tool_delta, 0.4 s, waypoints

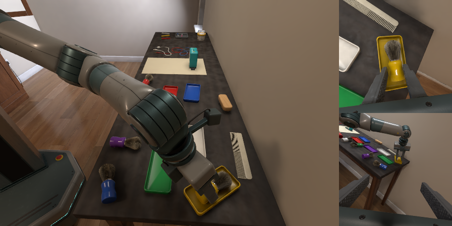R -455 245 -5, 88 31 36, 44 -23 -87, 128. L 86 407 190, 41 91 -1, 50 -23 -84, 38. Camera 439, 0 65 76, 100 1 0

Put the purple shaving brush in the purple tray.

R500500500500500500500 L510478439499498507521
